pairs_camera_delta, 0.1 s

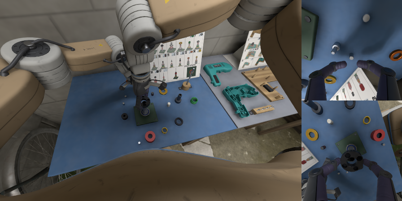R -32 1 452, 0 54 84, -31 80 -51, 52, tips 0 -34 146, 0 34 146. L -69 -66 635, 18 37 91, -68 -62 39, 22, tips 0 20 130, 0 -19 131. Base. Head -6 57. Camera 529, 0 -53 -85

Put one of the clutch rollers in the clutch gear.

R: position x=+0 y=-1 z=+1 grip=-14 thumb thumb_x=+0 thumb_y=+15 thumb_z=-3 index index_x=+0 index_y=-23 index_z=-6 | L: position x=+0 y=+5 z=+5 grip=-1 thumb thumb_x=+0 thumb_y=+0 thumb_z=-1 index index_x=+0 index_y=+0 index_z=+0
